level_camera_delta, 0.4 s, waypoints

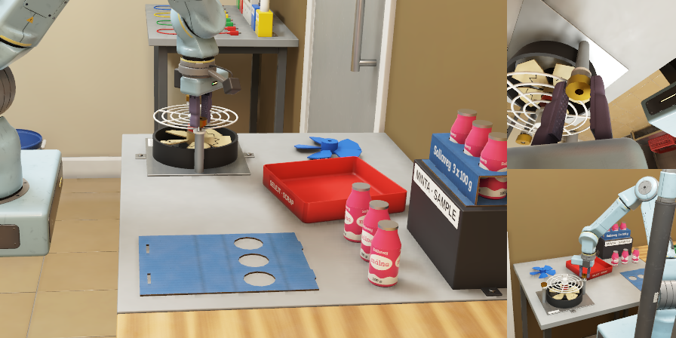R -90 459 1531, 0 100 0, -51 0 -86, 25. Base. Camera 572, 1 34 94, 100 -4 0

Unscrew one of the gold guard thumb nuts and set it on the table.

R506500498500453499495 B500500500
